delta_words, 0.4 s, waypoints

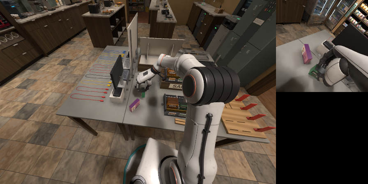R 44 606 520, 1 100 0, -100 1 -7, 22, tips 22 44 176, 34 87 178, 9 87 177, -14 59 81, -31 59 73. Base. Camera 712, 0 77 63, 100 0 0

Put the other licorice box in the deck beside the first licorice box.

R right 102 up 38 near 21 tipnear 1 cw 31 tipright 3 close 15t502517494i499491497m499491496r500501499l501500500 B500500500
